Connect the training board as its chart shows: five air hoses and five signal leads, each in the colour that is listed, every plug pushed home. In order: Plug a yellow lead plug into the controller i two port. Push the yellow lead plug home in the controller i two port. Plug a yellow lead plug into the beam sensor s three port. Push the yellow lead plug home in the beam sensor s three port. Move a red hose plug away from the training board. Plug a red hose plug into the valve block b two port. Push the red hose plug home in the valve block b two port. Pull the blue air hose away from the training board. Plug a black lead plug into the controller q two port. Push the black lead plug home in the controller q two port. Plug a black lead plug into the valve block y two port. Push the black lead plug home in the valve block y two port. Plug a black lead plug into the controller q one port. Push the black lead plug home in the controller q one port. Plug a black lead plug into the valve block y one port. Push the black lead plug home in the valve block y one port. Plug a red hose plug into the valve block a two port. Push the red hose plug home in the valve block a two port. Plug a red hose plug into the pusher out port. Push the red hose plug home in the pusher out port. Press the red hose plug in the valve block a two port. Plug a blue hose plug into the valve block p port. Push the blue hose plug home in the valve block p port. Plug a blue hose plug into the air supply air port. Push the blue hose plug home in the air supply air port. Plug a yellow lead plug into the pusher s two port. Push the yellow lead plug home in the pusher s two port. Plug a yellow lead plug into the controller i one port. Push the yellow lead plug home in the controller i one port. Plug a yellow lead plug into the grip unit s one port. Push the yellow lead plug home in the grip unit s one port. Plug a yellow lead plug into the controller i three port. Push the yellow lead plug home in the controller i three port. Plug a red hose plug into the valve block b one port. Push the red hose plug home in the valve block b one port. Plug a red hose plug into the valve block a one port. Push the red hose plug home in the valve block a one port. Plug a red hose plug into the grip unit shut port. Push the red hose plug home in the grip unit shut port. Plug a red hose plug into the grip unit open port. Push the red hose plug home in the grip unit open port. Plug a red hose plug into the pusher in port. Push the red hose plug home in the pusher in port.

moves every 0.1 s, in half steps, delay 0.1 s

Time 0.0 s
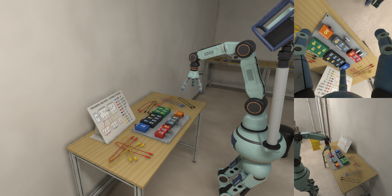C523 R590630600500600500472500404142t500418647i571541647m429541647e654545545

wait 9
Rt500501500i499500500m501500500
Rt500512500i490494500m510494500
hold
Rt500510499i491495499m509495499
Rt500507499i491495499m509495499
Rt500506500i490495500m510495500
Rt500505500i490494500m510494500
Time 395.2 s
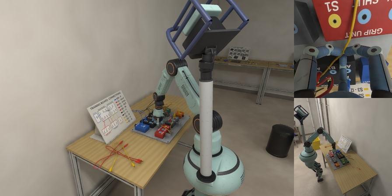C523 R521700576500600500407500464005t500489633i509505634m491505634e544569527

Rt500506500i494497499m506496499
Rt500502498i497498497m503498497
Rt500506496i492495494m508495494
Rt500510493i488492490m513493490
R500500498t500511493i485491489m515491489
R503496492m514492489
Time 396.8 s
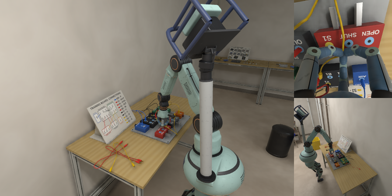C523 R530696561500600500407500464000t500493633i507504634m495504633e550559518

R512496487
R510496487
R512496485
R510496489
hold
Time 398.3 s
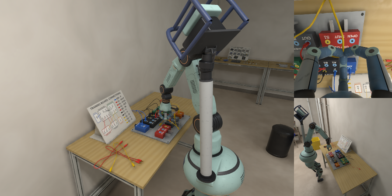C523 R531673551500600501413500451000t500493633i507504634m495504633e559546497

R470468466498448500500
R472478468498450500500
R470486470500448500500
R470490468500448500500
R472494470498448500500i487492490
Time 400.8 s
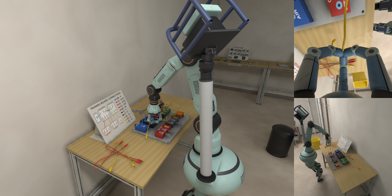C523 R509668529500600500527500404000t500493633i507505633m495504633e556545488

hold
hold
hold
hold
hold
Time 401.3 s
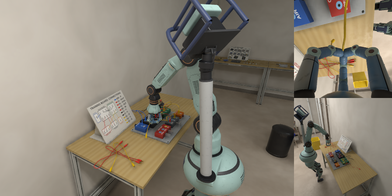C523 R509668529500600500527500404000t500493633i507505633m495504633e556545488

hold
hold
hold
hold
hold
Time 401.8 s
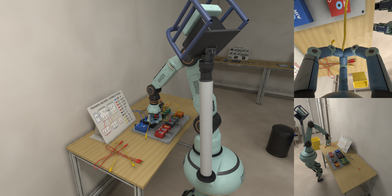C523 R509668529500600500527500404000t500493633i507505633m495504633e556545488

hold
hold
hold
hold
hold
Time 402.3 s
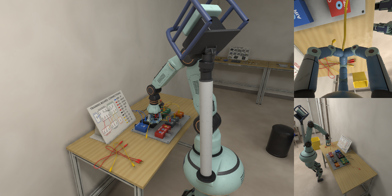C523 R509668529500600500527500404000t500493633i507505633m495504633e556545488

hold
hold
hold
hold
hold
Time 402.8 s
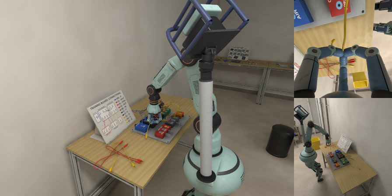C523 R509668529500600500527500404000t500493633i507505633m495504633e556545488

hold
hold
hold
hold
hold
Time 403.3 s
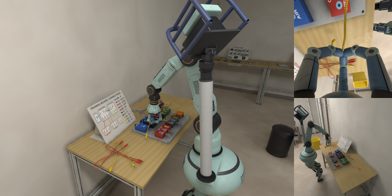C523 R509668529500600500527500404000t500493633i507505633m495504633e556545488

hold
R490506497500496498500
R479512491500494498500
R471520488500492500500
R469526488500490502500
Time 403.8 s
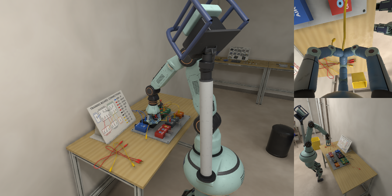C523 R506670528500600500530500405000t500493633i507505633m495504633e553546490

R477534491500490500500
R488540496500494500500
R505538507
R520534517
R529528524
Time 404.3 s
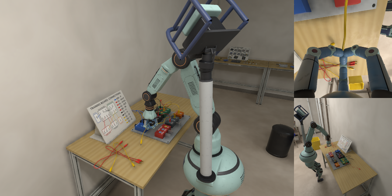C523 R503679527500600500536500407000t500493633i507505633m495504633e547549493

R533524527
R531526524
R529530522
R528534520
R524538515
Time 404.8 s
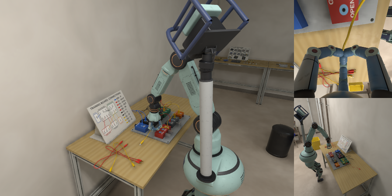C523 R511687534500600500535500406000t500493633i507505633m495504633e545552501

R515542508
R504544499
R489540488
R478534481
R473530478
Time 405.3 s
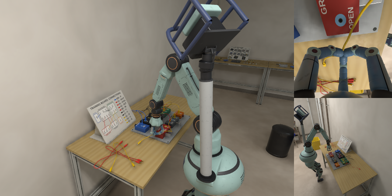C523 R512698534500600500536500407000t500493633i507505633m495504633e538558506

R471526476
R478518483
R485510488
R485510488
R484512486
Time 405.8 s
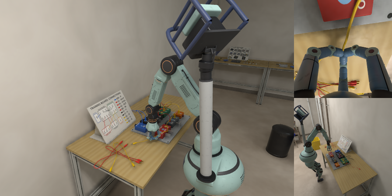C523 R507703529500600500536500407000t500493633i507505633m495504633e534561506

R489508490
hold
hold
hold
Rt500507495i489493491m509494492
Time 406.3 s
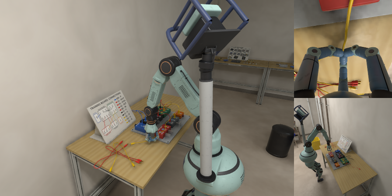C523 R505705527500600500535500407000t500493633i507505633m495504633e531562506

Rt500499497i497498495m501498495
Rt500491500i507503498m492504499
Rt500488501i510505499m488506500
Rt500489502i510506501m489506501
Ri506503501
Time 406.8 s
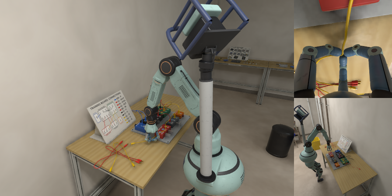C523 R505705527500600500535500407015t500483633i513508631m487508632e532562506

Rt500499500i502501501m498501501
hold
hold
R500498500
R500492500
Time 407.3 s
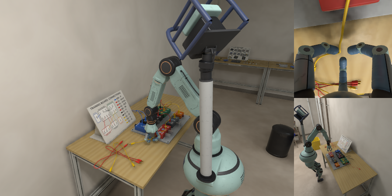C523 R505705527500600500535500407023t500481633i517510633m483510633e532562506

R500484500
R500470500500506500500
R500452500498518502500
R498448500497538504500
R496456501495564505500
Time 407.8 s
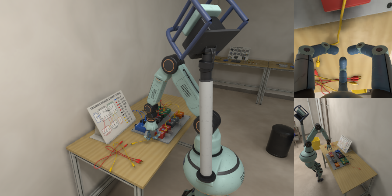C523 R505698527499600500530500405022t500481633i517510633m483510633e536558503

R494468501493580507500
R490476503491586509500
R490482503489584509500
R488486502487584506500
R486490502485584506500
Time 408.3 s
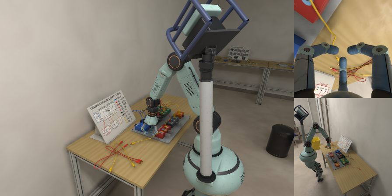C523 R502689528490599496453492412022t500481633i517510633m483510633e543553500

R482494502485584506500
R482496502483586504500
R482500502481584504500
R479500503479584505500
R477500503477582503500
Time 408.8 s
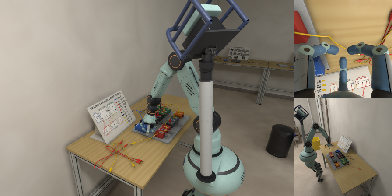C523 R498688528482598492408480466022t500481633i517510633m483510633e543553501

R477500503475582503500
R477502503475582503500
R477502503474582500500
R478504501472578500500
R478506501470580500500
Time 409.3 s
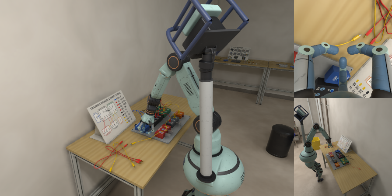C523 R491688529472595488416482551022t500481633i517510633m483510633e541556504

R479508503470580500500
R479510503468578500500
R479512503466578499500
R481514504464578497500
R482516502462578497500
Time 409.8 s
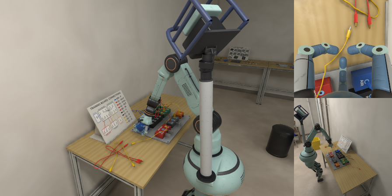C523 R484691529462591484475507597022t500481633i517510633m483510633e538559508

R484518502462576497500
R486520500460574495500
R488522500458574494500
R490524501456574494500
R492522503462562495500
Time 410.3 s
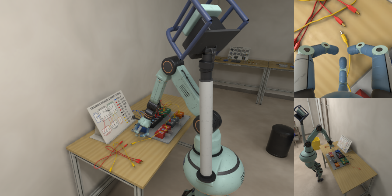C523 R480696529453586480544542580022t500481633i517510633m483510633e535565514

R494516501472544496500
R498516500474540497500
R498522500469548494500
R498522500473540494500
R498512500486520498500
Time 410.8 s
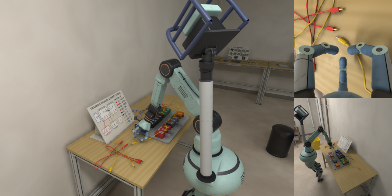C523 R479701529448583478572556541022t500481633i517510633m483510633e533569518

hold
R502500500
hold
R494502499502494500500
R483510494502484498500
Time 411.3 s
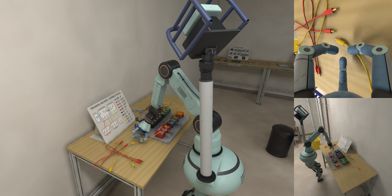C523 R479703529447582478576558531022t500481633i517510633m483510633e532570519

R475518491502474498500
R473524492500468500500
R480522495500474500500
R488514496500486500500
R493512495
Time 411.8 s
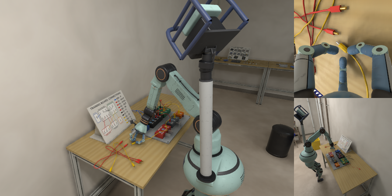C523 R473708527454582467567557548022t500481633i517510633m483510633e526577521

R495518495
R496516497
R498508500
Rm500501500
hold
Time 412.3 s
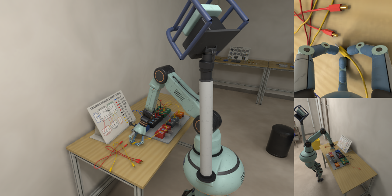C523 R472710527454583467567556549022t500481633i516509632m483509633e525579522

R498504500500500500500
Rt500506500i496498500m505498500
hold
R500502500i496498500
Rt500500499i499500500m501501500
Rt500502498i497499498m502499498
Rt500503498i496498497m504498497
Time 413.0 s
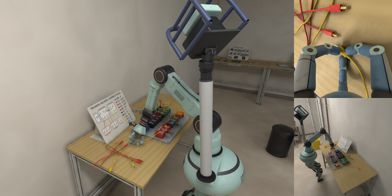C523 R472710527454583467566556549014t500485633i513507633m487507633e525579522

R500502500
R500504500t500502499
Ri496498498
R500504500m504499498
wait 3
Rt500501501i495500497
R498500500
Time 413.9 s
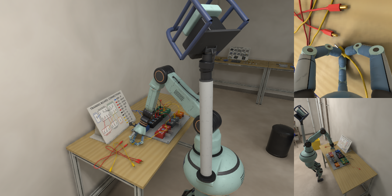C523 R472711527454583467566556549011t500488630i513506632m488506632e525579522

R500492500
R500478500i495499497m506499497
R500462500t500501500i494498496m506499496
R500454500i493498496m507498496
R500450500t500502499i493497495m508498495
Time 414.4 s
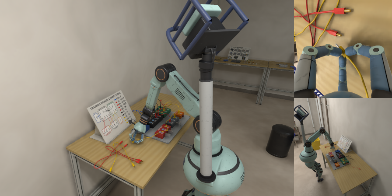C523 R472705527454583467567556549010t500488631i513506632m488506632e527576520

R498454500
R498466498i492498495
R500482498
R500492500
hold
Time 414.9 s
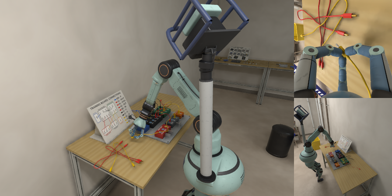C523 R472696526454583467567556549010t500489631i513506632m488506632e531569516

Rm509499495
hold
R500486500502498500500t500502499i488496492m512497492
R500458500504496503500t500504498i487495491m514496490
R502428500507492505500
